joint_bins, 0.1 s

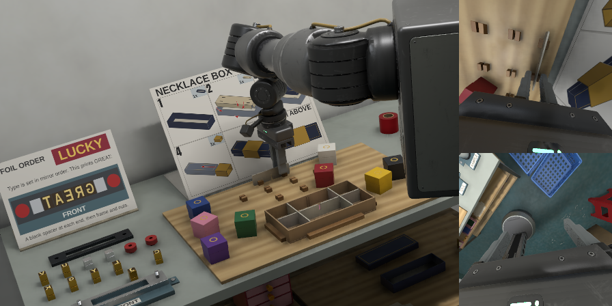R joints -31 135 41 114 -73 34 147, 444 -388 381, 0 0 -100, 0 -100 0, 110. L joints 83 36 -115 49 -64 14 51, 610 464 36, 0 0 -100, 84 55 0, 19. Torso joints 779. Base. Camera -1021 213 832, 89 20 -41, 15 -98 -16

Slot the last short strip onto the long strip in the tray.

128 128 128 128 128 128 128 255 128 129 129 130 128 126 129 0 128 128 128 128
